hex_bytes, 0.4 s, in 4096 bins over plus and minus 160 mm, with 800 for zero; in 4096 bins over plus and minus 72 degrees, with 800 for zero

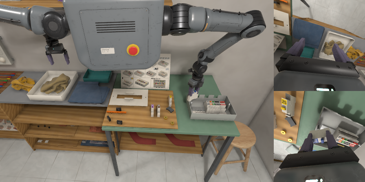R 379 774 893, 0 100 0, 88 0 47, 44. L -522 549 966, 0 100 0, -100 0 -2, 94. Base. Camera 926, -2 64 77, 100 3 0

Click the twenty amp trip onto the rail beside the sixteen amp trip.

62C9DA8137F6802445A2D800800800800800800000800800800
